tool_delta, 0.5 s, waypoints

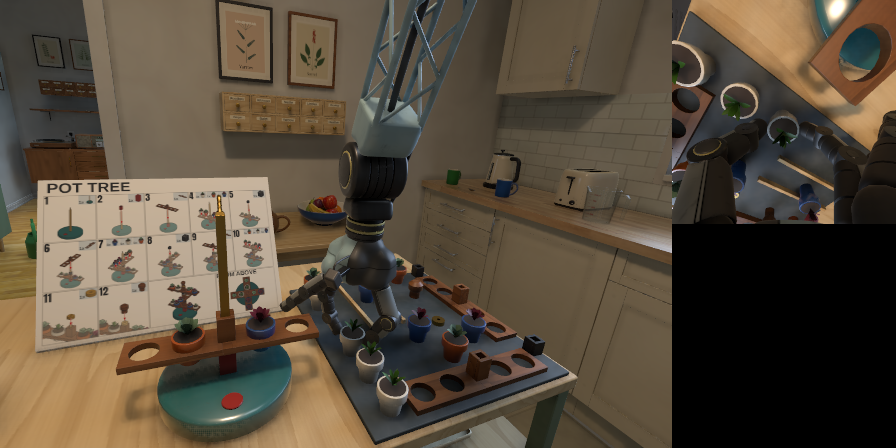R 46 346 505, -3 100 3, -84 -4 54, 41, tips 0 -34 176, 30 125 157, 0 30 179, -30 124 157. Camera 399, 2 29 96, 100 -5 0

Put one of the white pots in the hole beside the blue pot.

R500501485500500501483t500510497i500492507m500485495r500491507
